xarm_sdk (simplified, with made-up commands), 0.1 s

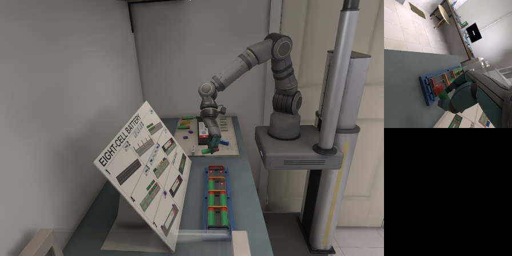R 393 275 947, 23 8 -97, -36 93 -1, 6, tips 13 26 105, 13 52 105, 6 37 55. Base. Camera 373 1068 1389, 10 -91 -41, -100 -8 -6
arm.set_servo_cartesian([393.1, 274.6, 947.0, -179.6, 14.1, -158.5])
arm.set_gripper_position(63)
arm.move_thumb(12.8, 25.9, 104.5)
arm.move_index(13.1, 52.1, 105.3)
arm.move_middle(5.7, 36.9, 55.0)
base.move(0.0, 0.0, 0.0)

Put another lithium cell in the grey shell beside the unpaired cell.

arm.set_servo_cartesian([387.8, 294.9, 947.5, -180.2, 14.5, -146.7])
arm.set_gripper_position(0)
arm.move_thumb(12.7, 32.6, 103.2)
arm.move_index(14.0, 45.7, 103.4)
arm.move_middle(5.6, 36.9, 54.9)
base.move(-0.1, 0.0, 0.0)
